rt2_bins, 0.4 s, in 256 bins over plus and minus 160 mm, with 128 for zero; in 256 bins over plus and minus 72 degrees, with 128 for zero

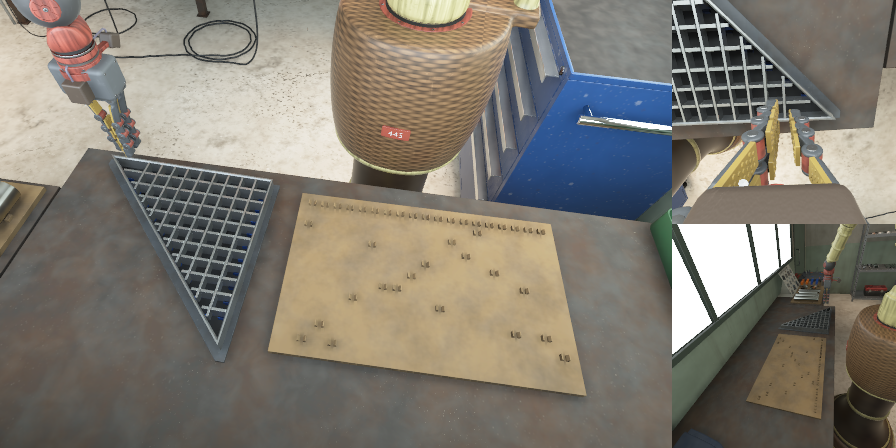R 401 -505 136, 0 0 -100, 9 -100 0, 12. Camera 856 15 714, -55 -11 -83, -26 97 4

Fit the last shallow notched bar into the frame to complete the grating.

0 128 128 168 128 128 128 138
